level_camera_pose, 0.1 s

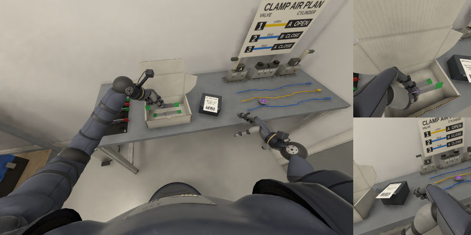R 313 507 321, -73 57 37, 33 -18 93, 96, tips 15 -12 123, 21 106 124, 4 106 125, -13 107 122, -28 104 102. L -78 459 409, 58 79 -17, 13 -30 -94, 1, tips 15 -39 124, 23 -55 126, 7 -55 125, -10 -43 56, -22 -42 51. Camera 1435, 0 81 58, 100 0 0
R578627330427557537533482593096t500500500i500500500m500500500r500500500l500500500 L480615352558579483513470406001t500500500i500500500m500500500r500500500l500500500

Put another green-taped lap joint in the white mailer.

R578627330427557538534482592096 L487618351558578479515464408000t502480492i498510496m499510495l501500500
